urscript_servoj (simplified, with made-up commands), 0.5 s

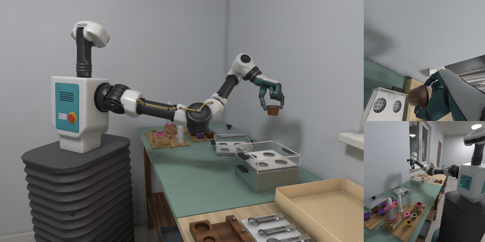R joints 45 71 80 12 -107 26, 329 -749 300, -35 -26 -90, 36 -92 12, 30, tips 15 16 124, 15 77 125, 6 45 63, -10 43 56, -22 42 51. Torso joints 249. Base. Camera -805 -923 521, 86 45 -25, 47 -88 -1
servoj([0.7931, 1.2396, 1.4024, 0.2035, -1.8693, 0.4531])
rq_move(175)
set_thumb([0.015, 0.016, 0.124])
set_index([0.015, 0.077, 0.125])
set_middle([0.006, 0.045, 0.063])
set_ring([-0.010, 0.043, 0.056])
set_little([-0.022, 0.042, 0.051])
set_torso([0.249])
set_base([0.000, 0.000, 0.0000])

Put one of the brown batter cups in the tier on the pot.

servoj([0.7325, 1.2043, 1.1616, 0.0667, -1.8660, 0.7022])
rq_move(216)
set_thumb([0.016, 0.025, 0.123])
set_index([0.016, 0.068, 0.124])
set_base([0.000, 0.000, 0.0001])
